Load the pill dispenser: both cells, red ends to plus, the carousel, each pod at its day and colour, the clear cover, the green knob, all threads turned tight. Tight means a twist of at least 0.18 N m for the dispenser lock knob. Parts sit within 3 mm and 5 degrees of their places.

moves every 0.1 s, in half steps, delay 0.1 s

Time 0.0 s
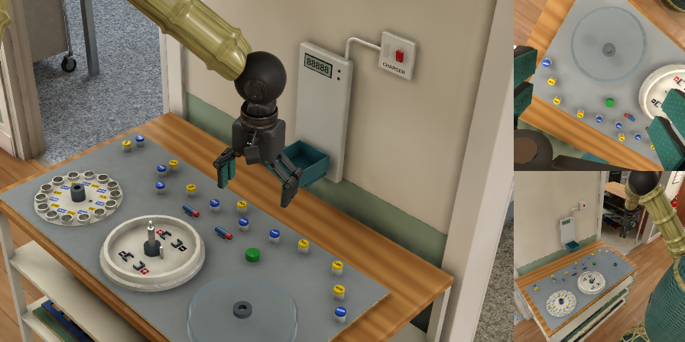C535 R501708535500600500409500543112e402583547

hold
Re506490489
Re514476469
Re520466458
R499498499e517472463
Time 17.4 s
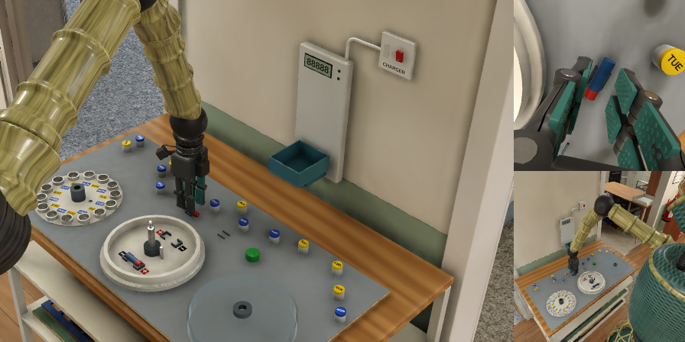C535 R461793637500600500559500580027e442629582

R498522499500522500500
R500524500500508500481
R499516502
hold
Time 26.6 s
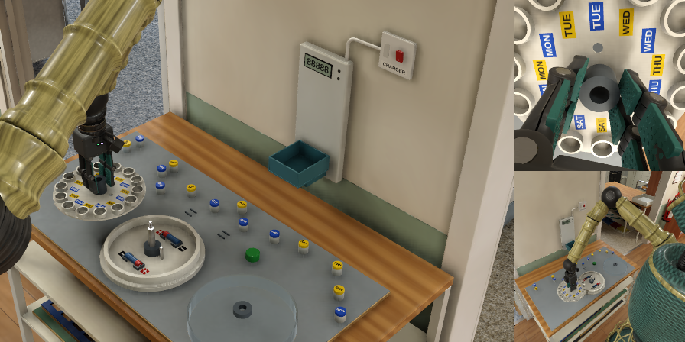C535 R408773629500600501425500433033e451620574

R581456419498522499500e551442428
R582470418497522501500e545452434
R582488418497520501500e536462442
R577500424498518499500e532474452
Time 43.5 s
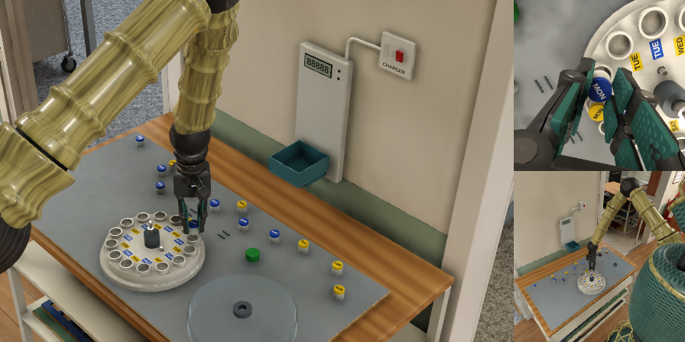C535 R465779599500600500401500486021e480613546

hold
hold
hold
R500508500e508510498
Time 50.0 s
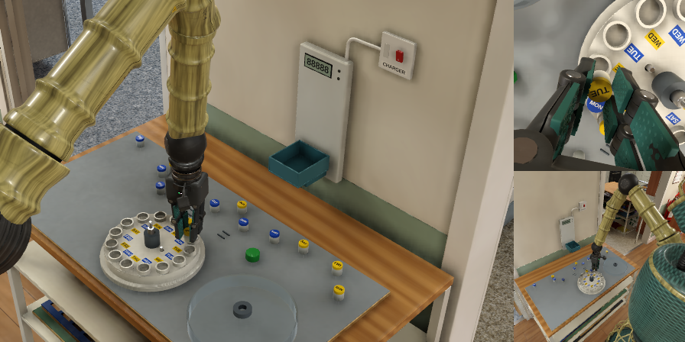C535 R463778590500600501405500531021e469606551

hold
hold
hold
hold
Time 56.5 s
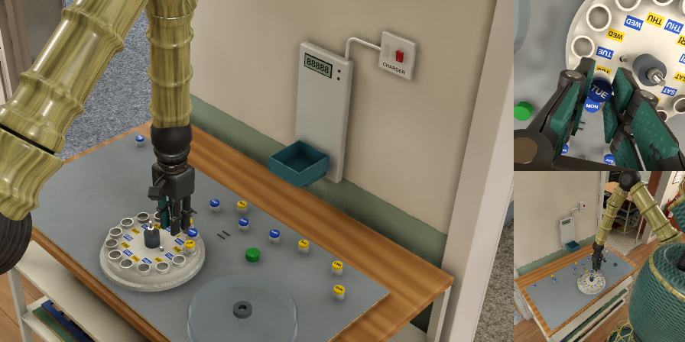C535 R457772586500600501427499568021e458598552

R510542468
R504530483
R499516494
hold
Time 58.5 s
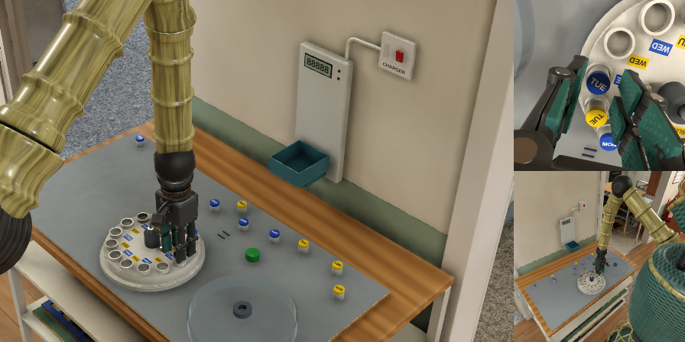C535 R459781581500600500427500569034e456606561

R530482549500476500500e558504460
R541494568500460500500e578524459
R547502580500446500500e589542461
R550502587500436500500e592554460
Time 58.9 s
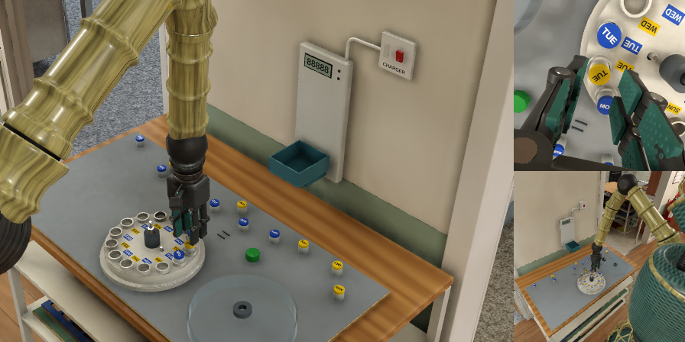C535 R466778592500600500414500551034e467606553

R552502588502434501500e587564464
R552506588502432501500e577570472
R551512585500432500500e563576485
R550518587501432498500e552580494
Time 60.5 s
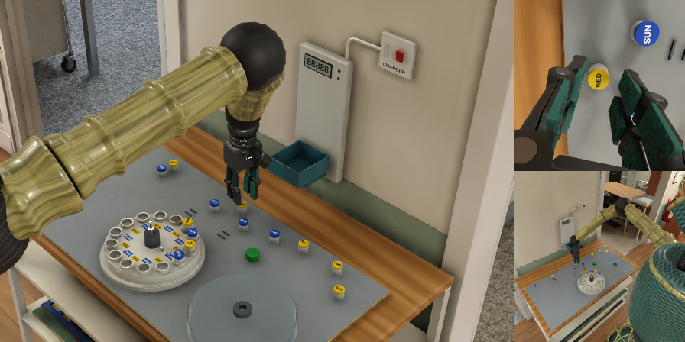C535 R492787638500600500415500447034e497648549

R499512502
R499526504
R499534502
R500530500
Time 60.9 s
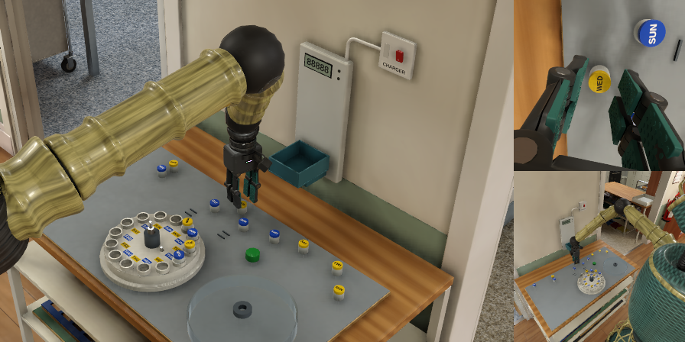C535 R492790639500600500415500447034e497650550

R500520500
R500510500500500500482
hold
hold
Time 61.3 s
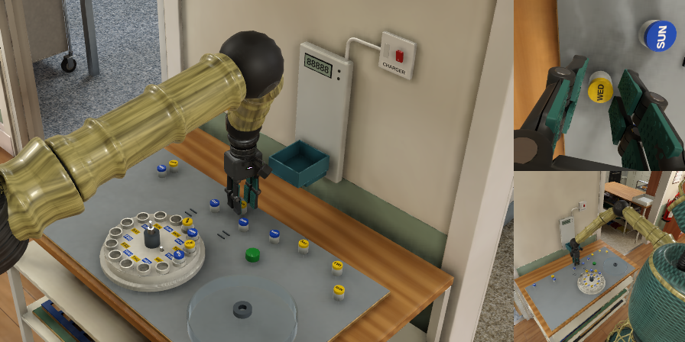C535 R493794639500600500415500447031e496654551

hold
R497498501
R497486501
R498470499
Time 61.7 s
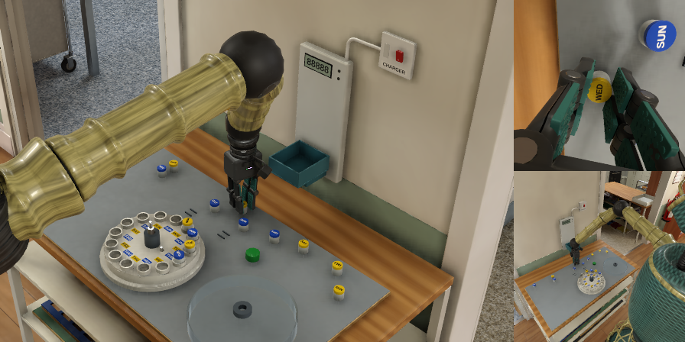C535 R492794639500600500415500447021e496654551

R498456496500498500500
R494450491500494500500e508468477
R482458476500486500500
R471466457500478500500
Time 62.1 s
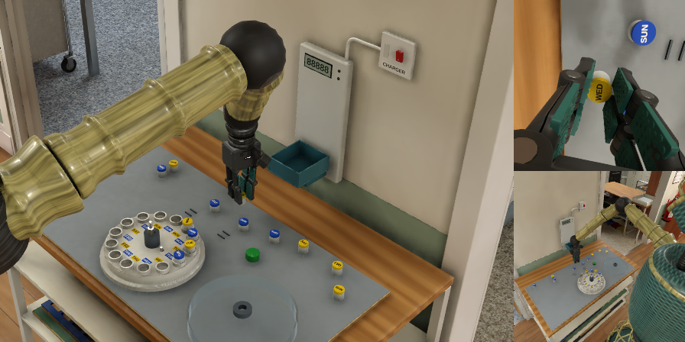C535 R491785637501600500417501444021e497648548

R458468438499462502500
R449466422499448502500e517452449
R441468412499440502500e518452445
R435472406499436502500e517458446
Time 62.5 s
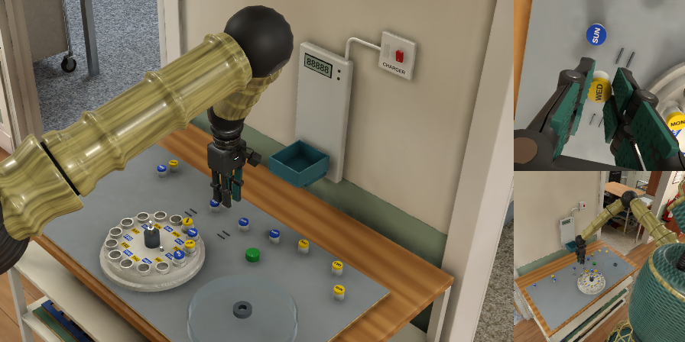C535 R482778623500600501439501421021e499637540

R433480402499434502500e515462450
R433490399500434500500e511468455
R433496399500434500500e507476464
R434500400497436501500e506478470
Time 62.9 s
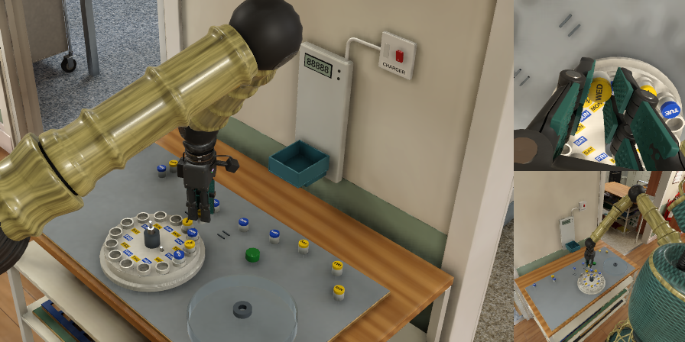C535 R468775601501600501483501401021e502628529

R435502406497438501500e503482478
R438504410497444501500e500486486
R448510424499458502500e496492495
R458516440499474502500e499500502
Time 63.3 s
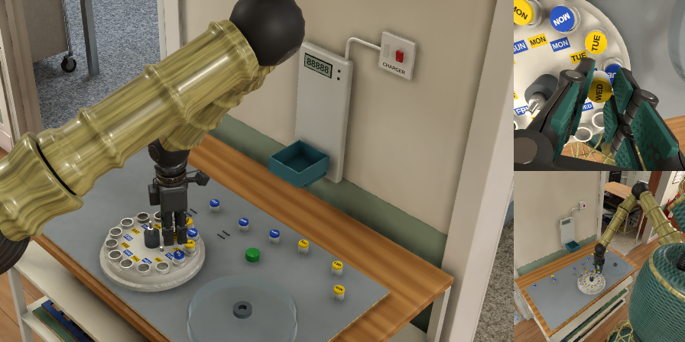C535 R455775581500600500526500404021e503623524

R475522462499488502500e499510509
R487524479500494500500e501514513
R494514494e502512508
Re499506504
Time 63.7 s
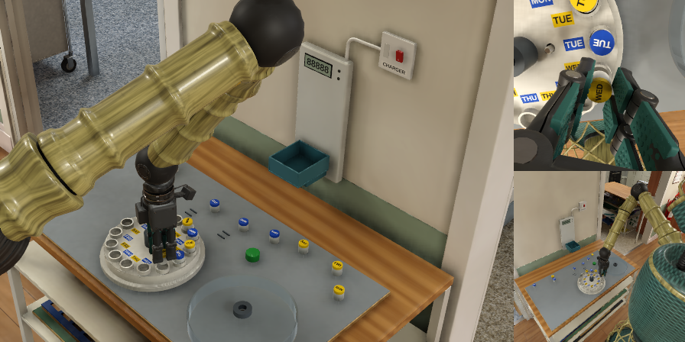C535 R450780574500600500535500406021e502625525

hold
R500500500
R500502500
R499508502
R497516501
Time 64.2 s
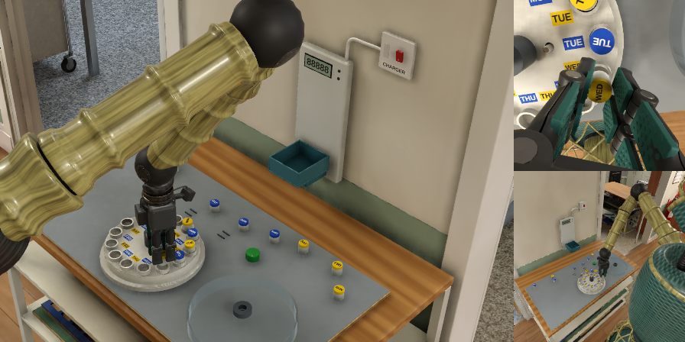C535 R450780574500600500535500406021e503625526

R497522501
R499522502
R500516500
R500508500500500500513
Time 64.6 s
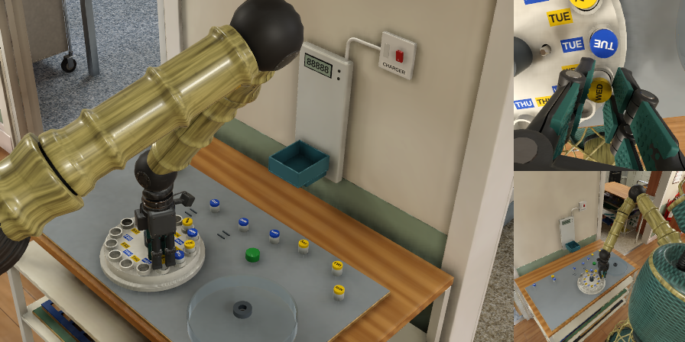C535 R449784574500600500535500406021e502628529

hold
R500500500
hold
R500496500
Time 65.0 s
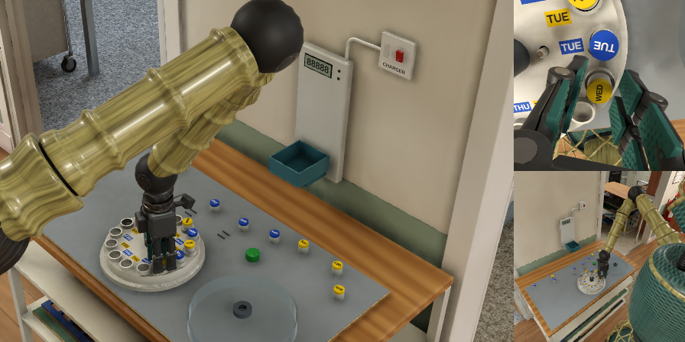C535 R449785574500600500535500406034e503629529

R500486500e501492491
R502474501e498482484
R512466508500502500500e497476479
R526468515500504500500e500478476
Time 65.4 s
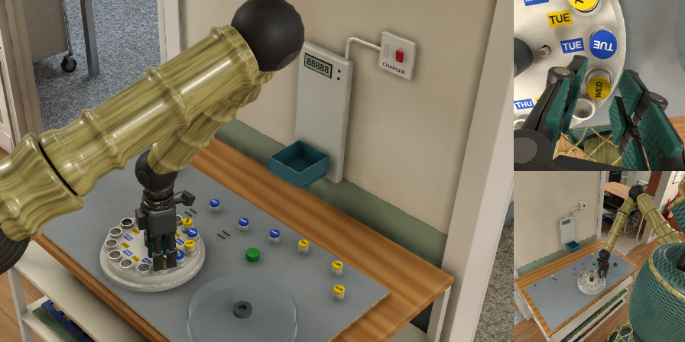C535 R450783574500600500535500406034e503627527

R547478527500510500500e509490472
R566492537500518500500e515506474
R585500550500526500500e518516476
R596504555498532499500e521522480
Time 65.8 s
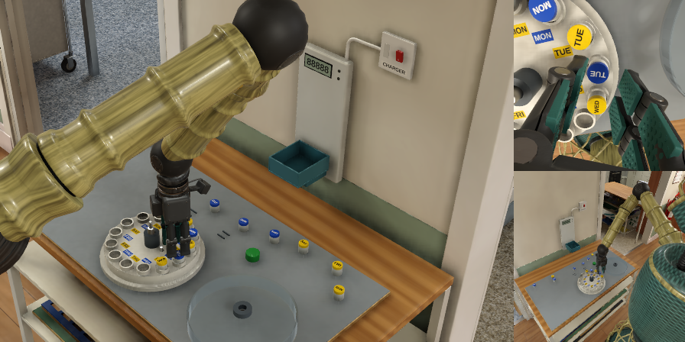C535 R459778580500600500528500404034e504625521

R599506557500536500500e520528485
R599510557500536500500e517532492
R602516559501536498500e516538501
R599522557501536498500e513542509
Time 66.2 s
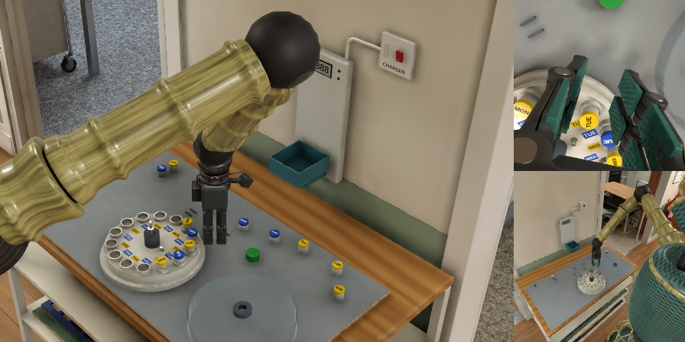C535 R481779592499600500502500400034e509631518

R596522555501534498500e510542514
R588522552501532498500e509544516
R575520543501524498500
R560516536501514498500
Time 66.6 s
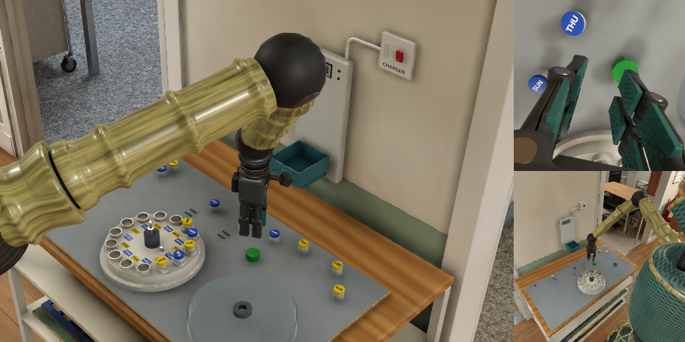C535 R501784604499600500477500403034e512640520

R544510527501508498500
R529508517
R513504509
hold
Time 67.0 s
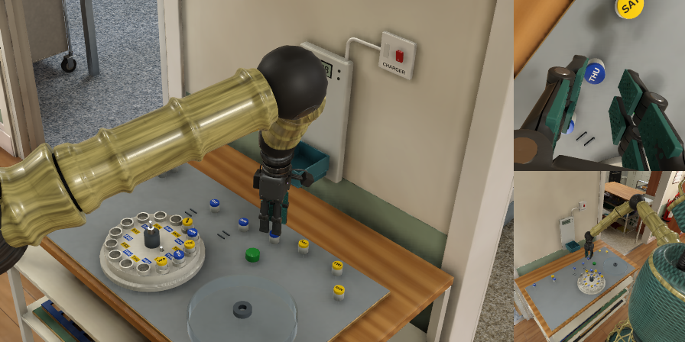C535 R512787610499600500470500405034e512646522

hold
hold
hold
R501514503
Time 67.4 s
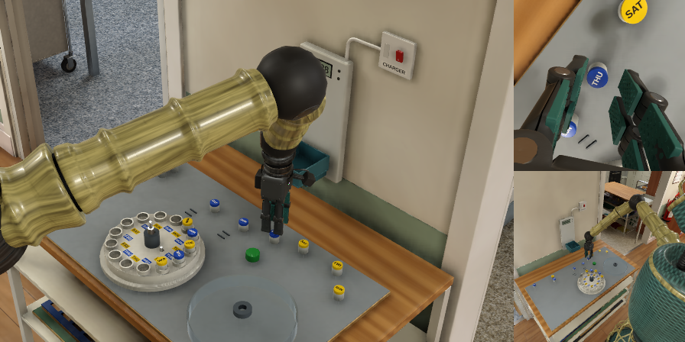C535 R512787610500600500470500405034e512646523

R499528504
R501532503
R500526500
R498518499e502516504
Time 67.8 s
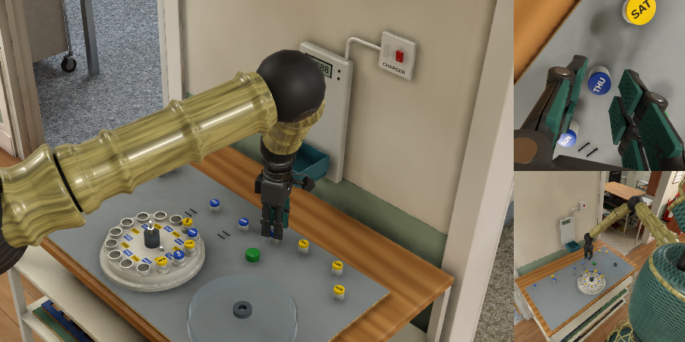C535 R513792611500600500470500405034e512649525

R497512501500500500482e502512501
Re502508501
hold
hold
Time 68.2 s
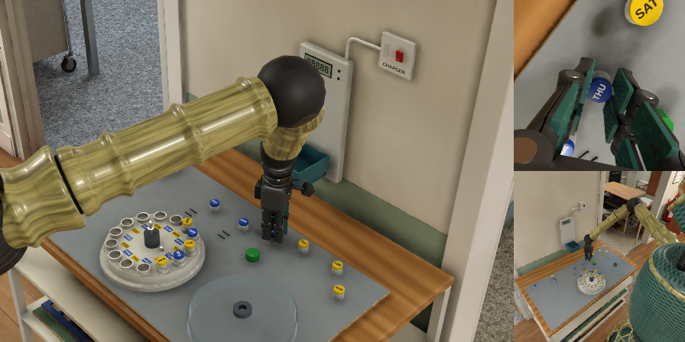C535 R512795611500600500470500405021e512652525

R500496500
R500482500
R496468499
R476454493500502500500
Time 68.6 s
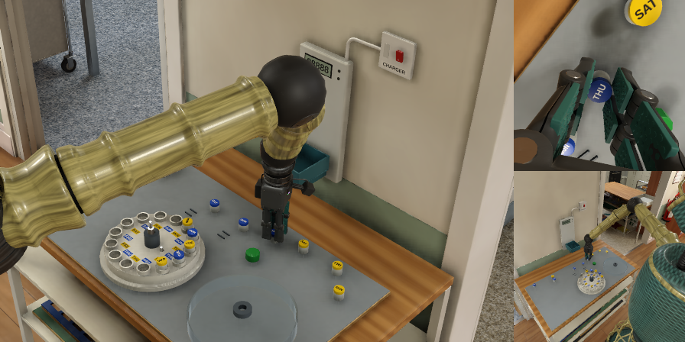C535 R513793611500600500470500405021e512651525

R452450485500506500500
R424450478500512500500e482436495
R399454471498518499500e475436505
R385456466498524499500e465426513
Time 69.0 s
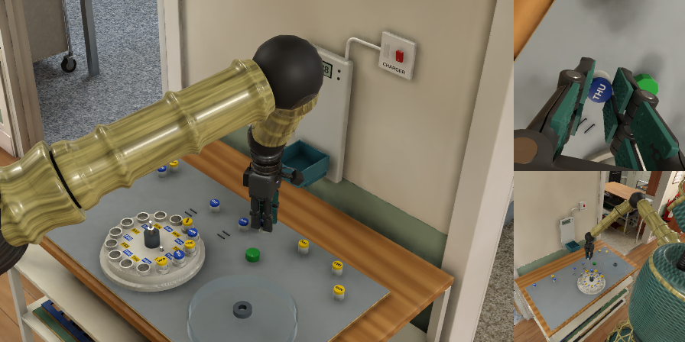C535 R503783608500600501465501406021e510640523

R381454466499528502500
R379454465499528502500
R378454463499528502500e443424527
R378458463497530501500e438428531
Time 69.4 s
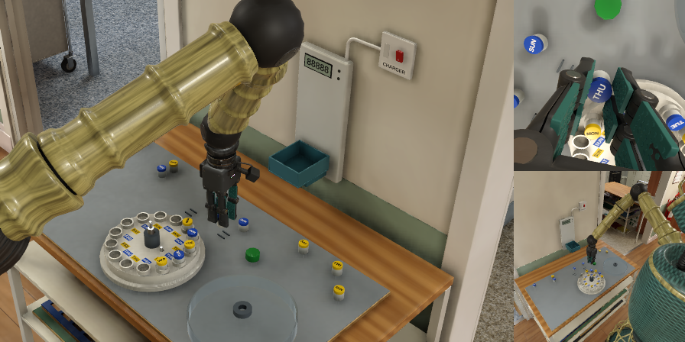C535 R478774601501600501448501415021e501623527

R379464465497530501500
R376474465499528502500
R378486466499526502500e414448556
R391496468499524502500e416462557
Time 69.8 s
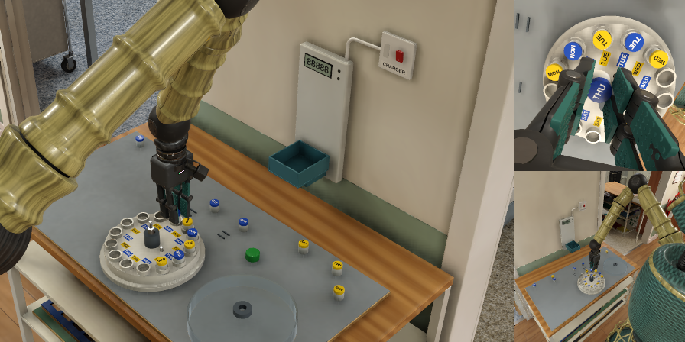C535 R452766592501600501431501428021e484607536

R410504473499520502500e422472556
R428518478499516502500e428486557
R443530484499514502500e430500561
R451546487500510500500e420512572
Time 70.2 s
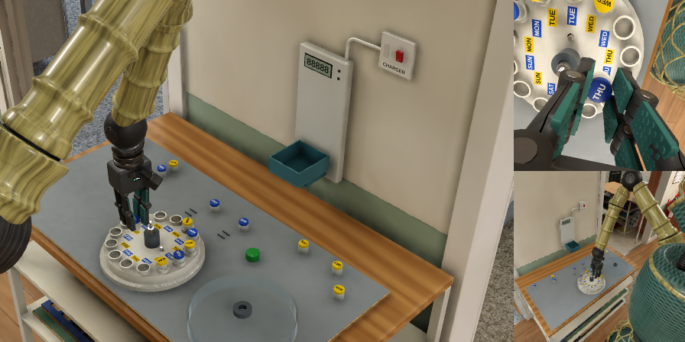C535 R433767586501600500420500440021e466600549

R456556490502508501500e407520582
R466550489e421524567
R477534492500502500500e470526538
R491518496
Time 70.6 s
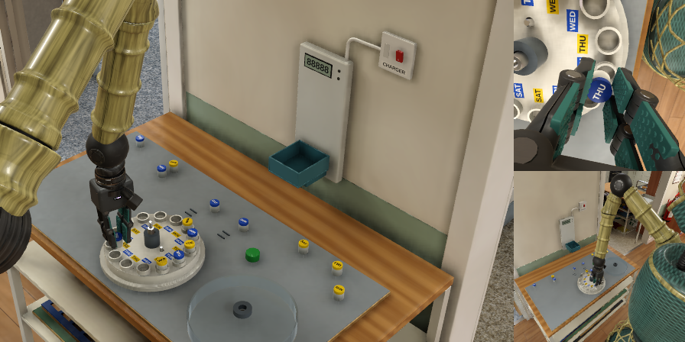C535 R423778584500600500417500445021e448604564

hold
hold
hold
hold
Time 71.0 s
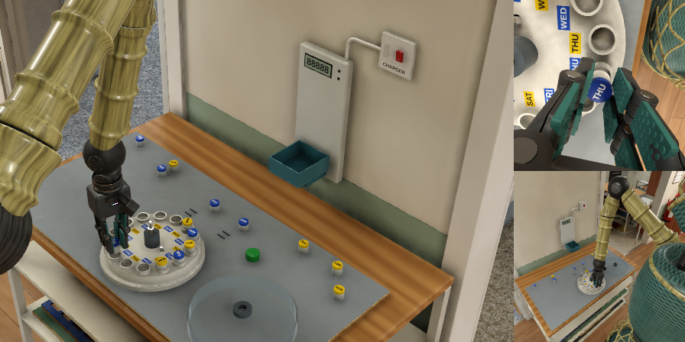C535 R422780583500600500416500445021e448606566

hold
R498508499
R497518501
R499524502
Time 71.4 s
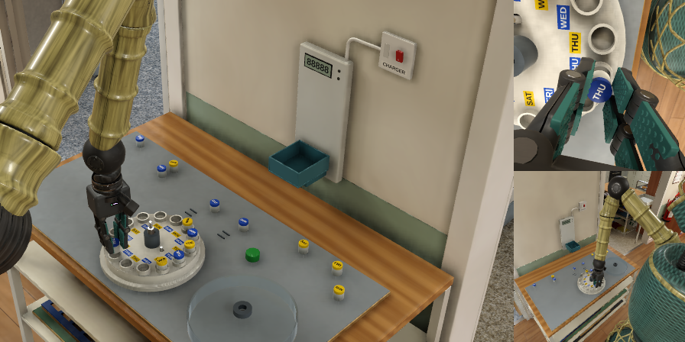C535 R422781583500600500416500445021e448607566

R501522503
R500514500
R500506500500500500513
hold
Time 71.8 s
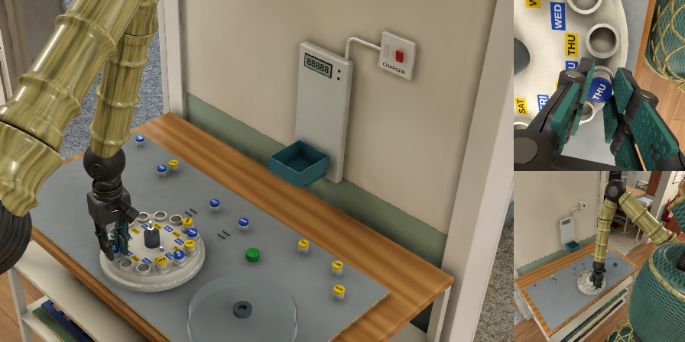C535 R422785583500600500417500445021e449611569

hold
hold
R498498499
R498484499
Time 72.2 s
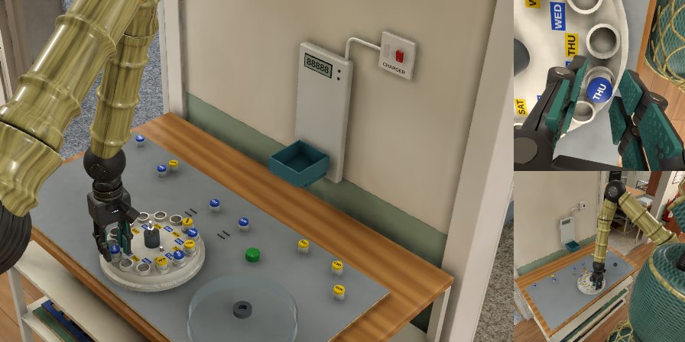C535 R422785583500600500417500445034e449611569

R503466499
R519448501
R539438500500502500500
R572442497500504500500e560454425
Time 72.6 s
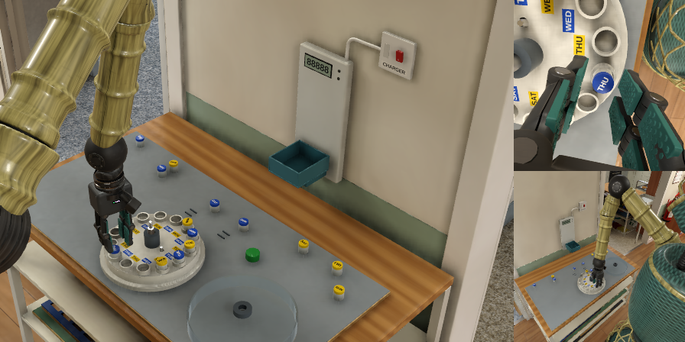C535 R424777584500600500416500445034e447605565

R600456498499504502500e563466427
R618478500500506500500e581490429
R624500502500506500500e606518429
R631514499500506500500e614536427
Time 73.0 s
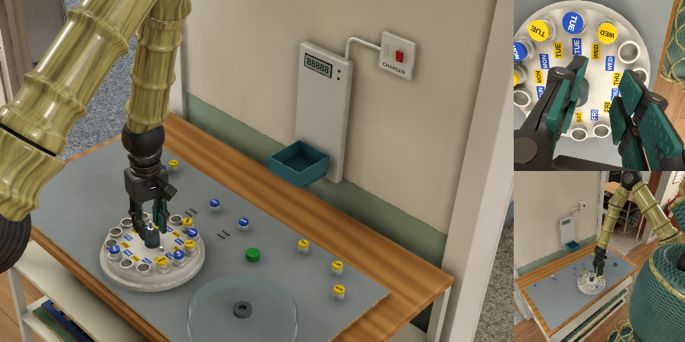C535 R446769583500600500414500449034e462598549

R632520497498508499500e606542429
R628522499499508497500e593546433
R624522502501508498500e582548435
R627522501501506498500e574546437
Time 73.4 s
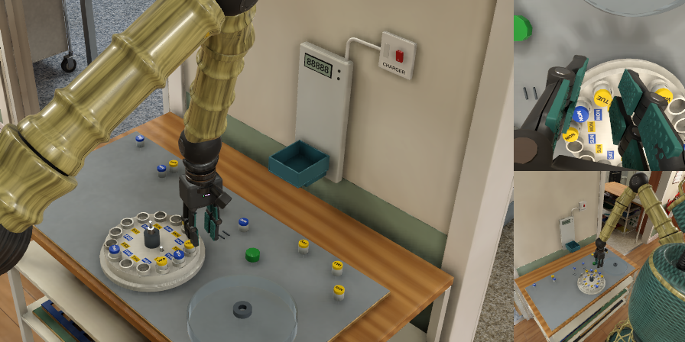C535 R474773583500600500412500453034e487607533

R630524501501506498500e569552440
R628524499501508498500e562554443
R625524500499508497500e555556448
R627522501499508497500e548558453
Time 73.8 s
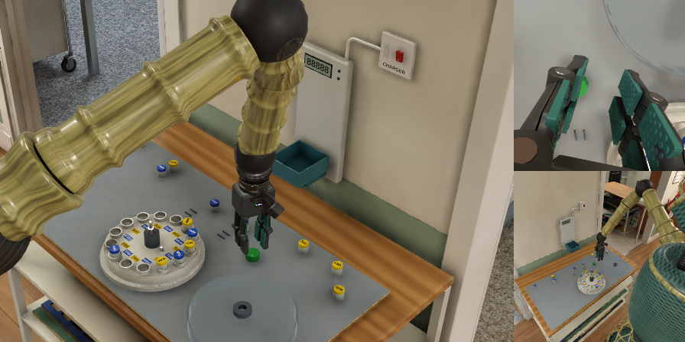C535 R503779583499600500409499458034e503619518

R626522503501506498500
R624522502501506498500
R618522500501506498500
R601518500
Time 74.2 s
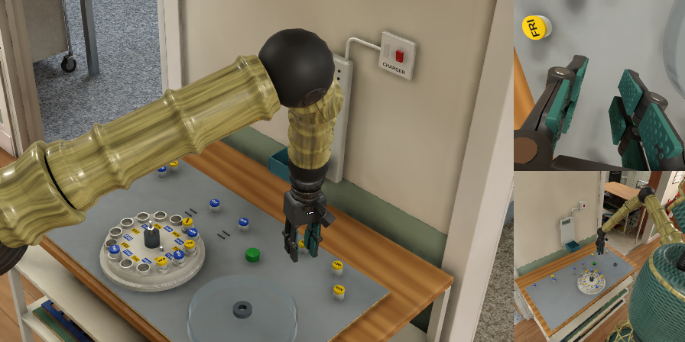C535 R530784583499600500407499463034e513632508

R584514501501502498500
R561508502
R539504502e508520496
R518502502e504510498
